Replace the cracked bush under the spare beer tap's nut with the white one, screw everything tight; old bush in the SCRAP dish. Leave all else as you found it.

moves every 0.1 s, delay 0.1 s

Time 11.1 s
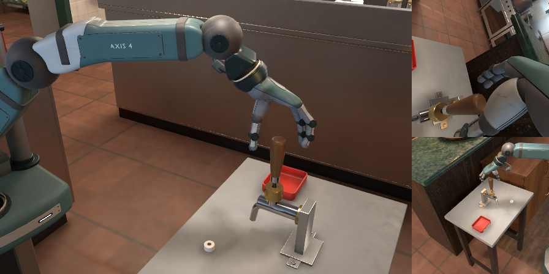C529 R531604425501599485600500507087t515496624i524598625m507597625e415567438

R482499500509512500500
R476499502
R478499502
R487500506
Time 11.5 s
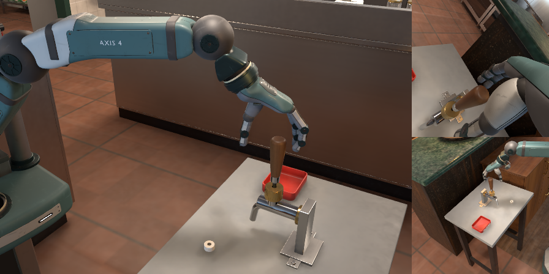C529 R525603425500600500599500486087t515496624i524598625m506597625e409562438

R493500513500498500500
R493499517500497500500
R491499517500497500500i500499500m502494500
R486500510m502490501
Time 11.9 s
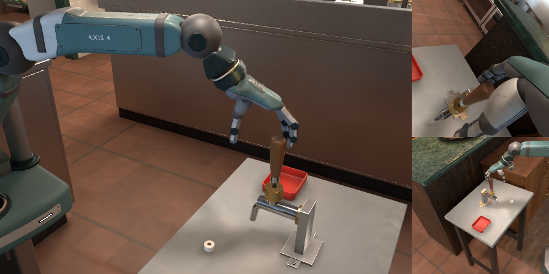C529 R522603429501600500599499488091t515496624i524598625m505605625e404559439

R482499501500500501500m501488501
R482499492500501501500m499488501
R485499484500503500500m497490500
R491500477500504500500
